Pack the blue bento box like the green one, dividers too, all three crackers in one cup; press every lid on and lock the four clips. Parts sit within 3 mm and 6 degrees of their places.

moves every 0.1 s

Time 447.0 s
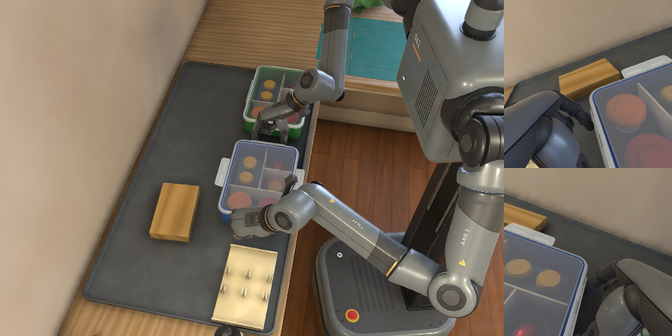C552 R514770487494595470405504532033t516512624i527580625m506544575r487540566e567686571 L500771417506595530600496493035t516491624i526422625m506456573r487460565e600729356

R499500496
R499500495 L501500505
R499500495499500500500 L501500506t501499500
R499500495t503500500 L501500506
R499500494 L501500507
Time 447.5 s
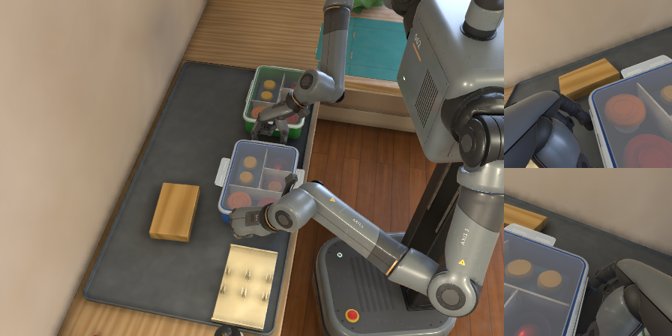C552 R514771487494595470405504532033t516512624i527580625m506544575r487540566e567687571 L500771418506595530600496493035t515490624i526422625m506456573r487460565e600729357

R499500493
R499499493t504501500 L501500507
R499499493
hold
Rt505500500
hold
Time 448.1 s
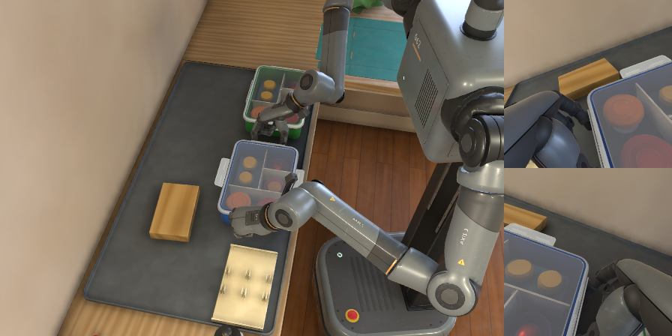C552 R513771487494595471406504533033t516512623i527580625m506544575r487540566e566687571 L500771418506595529600496494034t515490624i526421625m506456573r487460565e599730357

R499499496t505498500i500504500 L501499504501501500500
R501498503500500500500t505497501 L499498497i500499500r500500501
R501493508 L498495492500500500500t502500500i500497500m500500501
R501482508 L498485492m500500502r500500502
R502474503501498501500t500499500i500499500 L498476497500502500500
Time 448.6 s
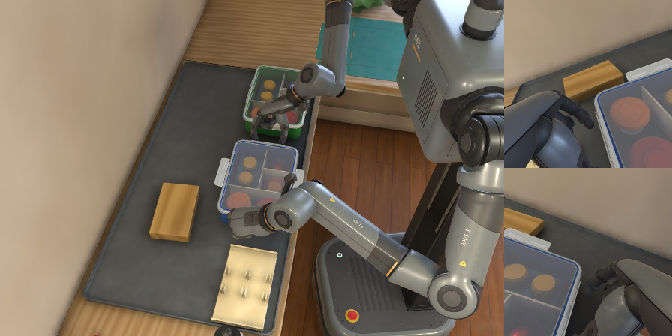C552 R514765489494595471405504532038t520509624i527584625m506544575r487540566e568683573 L499766416506595530600496494036t517490624i527418625m506456575r487460566e599728355

R504471494503492502500t497500500 L497470504500507500500i500499500
R505473486506485503500i500499500e496485501 L494471510500514500500
R508479478509477506500t498501500m500500499e492491498 L489477519500523500500
R511486472511471507500i500499500m500500501 L486485527500530500500t500499500i500501500
R512493469512468507500t499499500m500500499 L484492531500533499500m500500499r500500499
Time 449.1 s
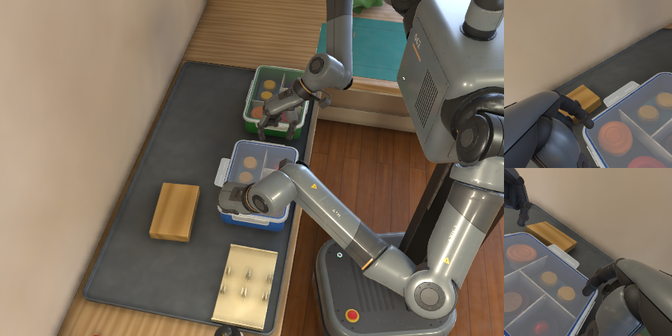C552 R518755481494598481400494500037t518510624i527583625m506544574r487540566e566678573 L496755423515595526593496463036t517489624i527418625m506456575r487460567e585722352

R513497468512468508500m500500501 L484496534500534499500t500500499m500500499r500500499
R514500468512468508500i500499500 L484499534501534500500t500500499m500501500r500499500
R514500468512468508500m500500499e478504486 L485500534501533500500t499500500m500500501r500500501
R514500468512468507500t500501500i500499500m500501500 L485500534500533500500t500499501
R514500468511468507500t500502500i500499500m500500501 L485500534500533500500
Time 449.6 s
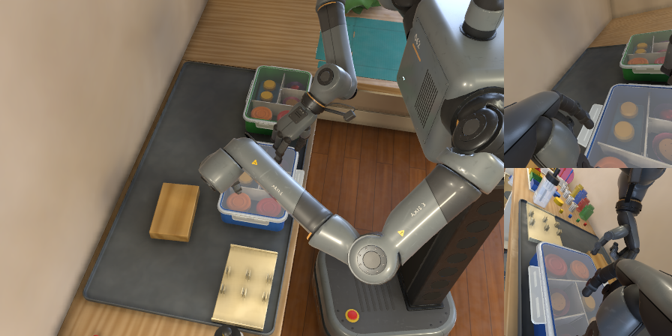C552 R525754462484599500424487436037t517509624i527581625m506544574r487540566e555681566 L487754442529595510547495412034t517489624i527419625m506456575r487460567e559713364

R515501468511468507500m500500501 L485500534500533500500t500499500i500501500
R514501470511470507500t500503500i500499500e473498476 L486500533501532500500
R513502473510473507500t500499500i500499500m500500499e474495477 L488503529501530500500m500500499r500500499
R511504477509476506500 L490506524500526501500
R507509485506485503500t500499500i500499500 L494512515499517501500
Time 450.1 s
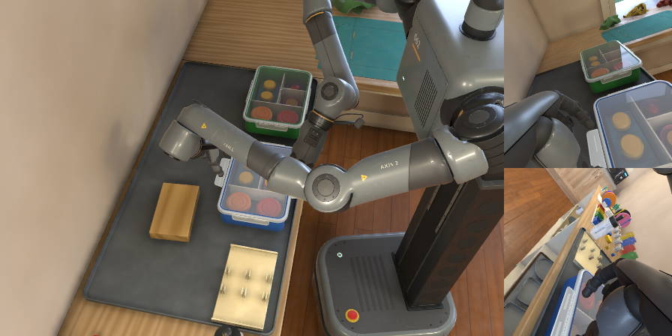C552 R531756448470595506466496406036t517510624i527580625m506544575r487540566e542681553 L480756458531595495495496400033t517488624i527420625m506456575r487460566e540699394

R503515494502494501500i500499500 L498517506
R501513499m500500499r500500499 L500514500500501500500
R501505500
Rt500502500m500500501r500500501
Rt500499500i500499500m500500501r500500501
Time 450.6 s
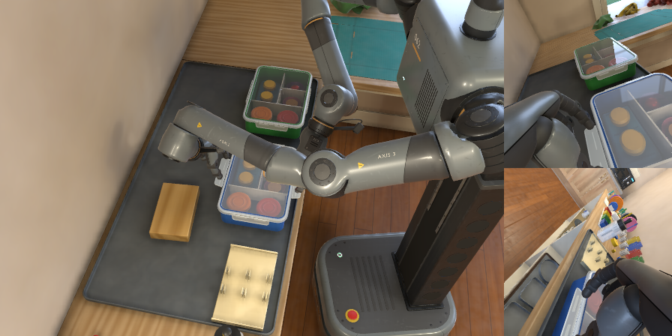C552 R532760447470595506468496405035t517511624i527580625m506544574r487540566e541684551 L480760458531595494493496400033t517488624i527420625m506456574r487460566e538697401

Rt500500499m500500499r500500499
R500503499t500502500i500501500m500500501r500500501 L497504499500499501500
R500508497499501500500t500501500i500499500m500499500r500500499 L494509498
R501510498t500502500i500501500m500500501r500500501 L495510499
R502509499 L497509500
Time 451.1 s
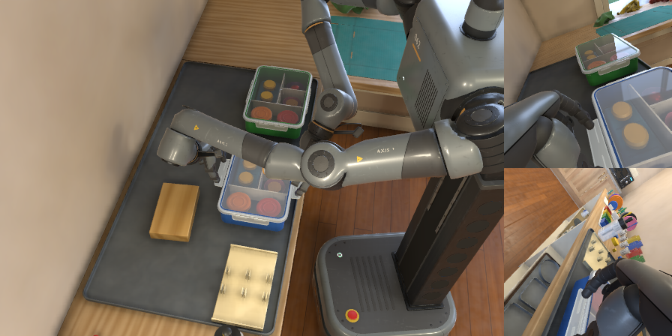C552 R532763447470595506468495406033t517512624i526579625m506544575r487540566e541686551 L478764458530595494493496400033t517488624i527420625m506456574r487460566e538696405

R502509500 L498509501
R502509500 L499508500
R501509500 L500508500499500500500
R500508500 L501508499
R499507501 L502506500
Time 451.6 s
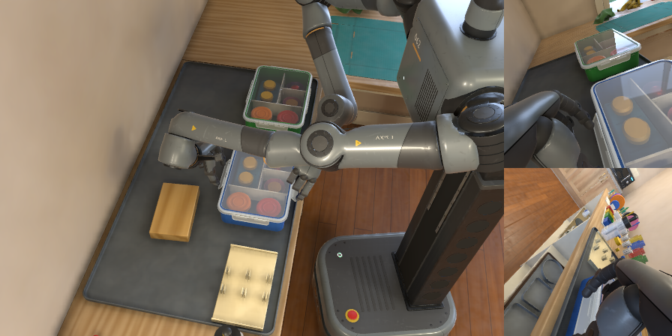C552 R533767446470595505468495405033t517512624i527580625m506544575r487540567e542690550 L478767458530595494494496400033t517488624i527420625m506456574r487460566e538691414

R497508501e499500498
Re498499498
R496504501t499500500
hold
Rt498501500 Li500500499
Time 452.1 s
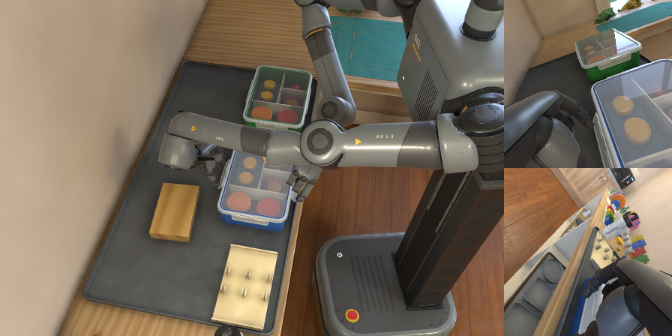C552 R533768446470595505468495405033t518512624i527580625m506544575r487540567e542690550 L477767458530595495494496400033t517488624i527420625m506456574r487460566e538691415

hold
Li500501500
Rt497501500i500501500 Lt501500500
R496501501 Le502507491
L503503499
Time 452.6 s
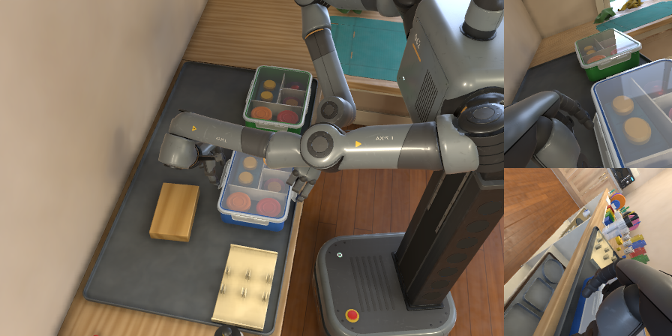C552 R533768446470595505468495405033t518512624i527580625m506544575r487540567e542690550 L478768458530595494494496400033t517488623i527420625m506456574r487460566e538692414

R495501501 L504503498
R494501501 L504503498
R494501502t496501499 L505503498
R495501502
L504501499
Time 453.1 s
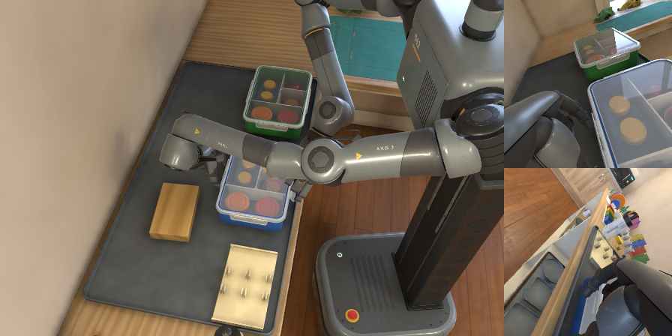C552 R532769447470595505468495406033t518513623i527580625m506544575r487540567e542690550 L478768458530595494494496400033t516488623i527420625m506456574r487460566e539696408

R496500501t496500500
hold
hold
R495500501
R494500502t495500500 L505501499
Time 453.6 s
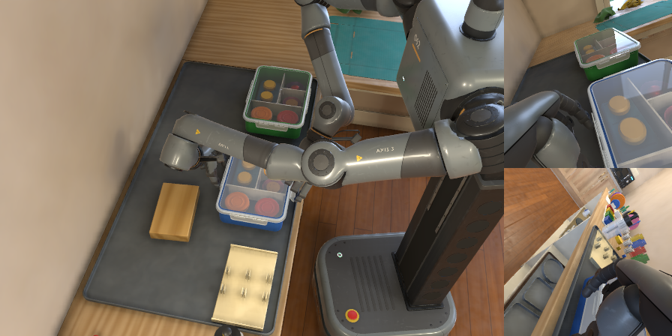C552 R532769447471595505468495406033t518513624i527580625m506544575r487540567e542690550 L478768457529595494495495400033t516487623i527419625m506456574r487460566e539697407

Li500502500
R495499501 L504501499
L505501499
R495499501
Ri500499500
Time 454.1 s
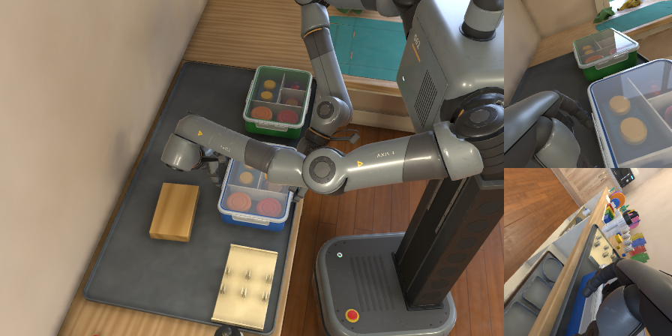C552 R531769447471595505467495406034t517512624i527581625m506544575r487540567e542689550 L479768457530595494494495400033t517488623i527420625m506456574r487460566e539699404

hold
hold
R495499501 L504501499
R494499501 L505501499
Rt495501499 L506501499
R493499502 L506501499
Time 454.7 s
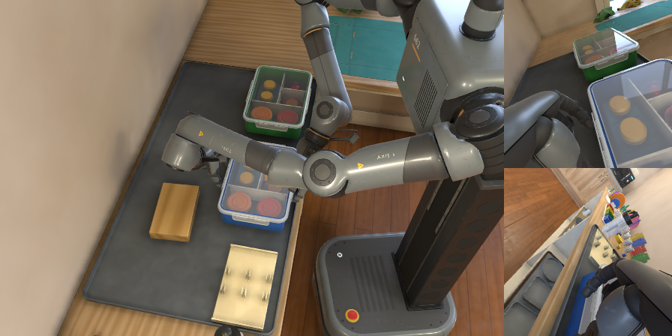C552 R531769447471596505467495406034t518512624i527580625m506544575r487540567e542689550 L480768457529595494495495400033t516487623i527420625m506456574r487460566e540700403

R492499502t494501499 L506501498500501499500t502500501
R491499502 L506501498
hold
Rt493502500i500499500 L506502499
Lt503502500
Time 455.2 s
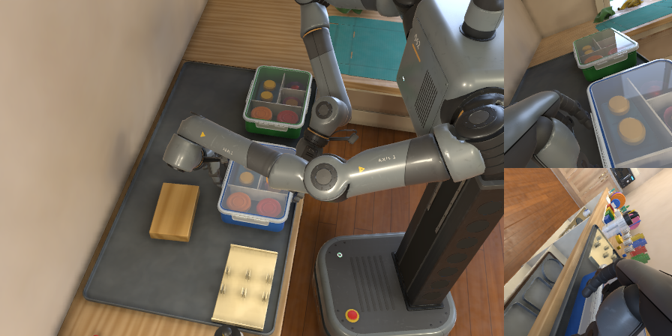C552 R530769447471596505468495405034t518512623i527580625m506544575r487540567e542689550 L480768457529596494495495400032t515486624i527420625m506456574r487460566e540701401

Rt492502500
Lt504502500
R491499503 L506502499
R490499503t491502499 L507502499
Lt505502500
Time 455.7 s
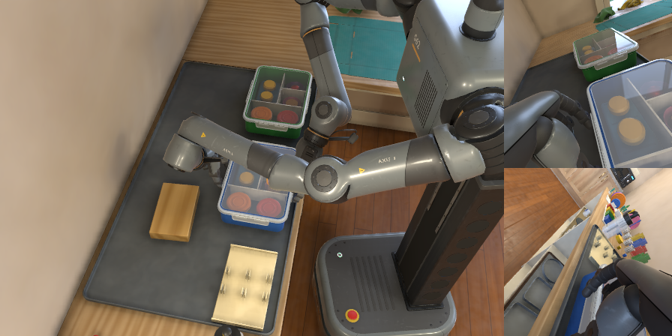C552 R530769447472596505468496405034t518512624i527580625m506544575r487540567e542689550 L480768457529596495495496400032t515487624i527420625m506456574r487460566e540701401

R489499503i500498500 L508502499i500503501
R488499503 L509502498t505503500
R487499504t490502499 L509502498i500502500
R487499504 Lt506503500
hold
Rt489503498
Lt507503500
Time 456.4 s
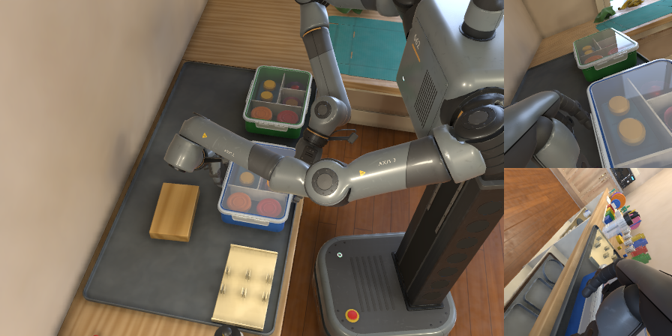C552 R530769446472596505468495405034t519512623i527580625m506544575r487540567e542689550 L481768457528596495495496400032t515487623i527420625m506456574r487460566e541702399

R489499504t488500498i500501500 L507501499t507506500i500499500
R500497501500502502500 L496497501499499499500t508506500
R513494497500502500500t487499499i500502500 L482492503499496501500t508506500i500498500
R520491495499502498500t491499499i500503500 L478485504499494502500t506505500i500496500
R514486497499504498500t504498501 L487479502499492502500t498501500
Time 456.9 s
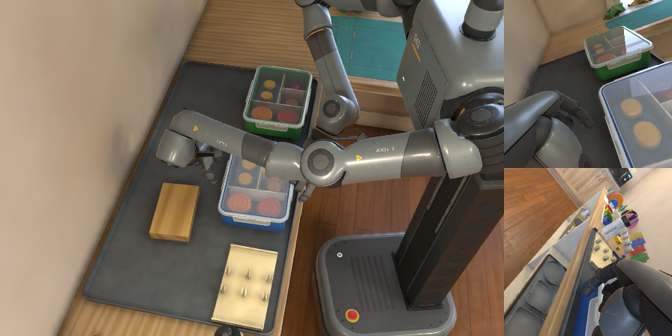C552 R536766446474596505464495407036t506511622i527583625m506544575r487540567e542691550 L474763458528596496502495400040t523494623i527418625m506456574r487460566e538696406

R505481499499507499500t509497501i500502500e498494500 L495475498499489502500t495500500i500497500e502508463
R499474501499509498500t509497501i500502500 L498470490498486503500t495499500
R495471507498511498500t505497501i500503500 L497466481498483503500t497501500i500496500
R489475521498513498500 L495464468498480503500
R486482529498513498500t501497500i500503500e512475523 L494467463498480503500t499503500i500496500
